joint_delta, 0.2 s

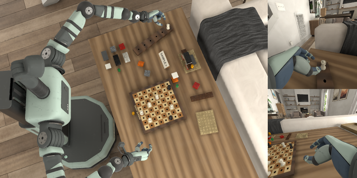R joints 119 82 53 124 22 14 -21, 509 -241 159, 26 72 -65, 94 -34 1, 18, tips 13 18 104, 13 61 105, 5 36 62, -8 33 55. L joints 113 53 23 71 6 11 12, 654 498 76, 59 -34 -73, -50 -86 -1, 18, tips 13 -18 105, 13 -61 105, 6 -36 62, -9 -34 56. Torso joints 588. Base. Camera 595 -526 1868, -7 32 -94, 99 -5 -9

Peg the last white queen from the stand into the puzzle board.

R500499500499499500500501t500500500m500500500r500500499 L458469517461496495522501t500500500m500500500r500500499 B500500500
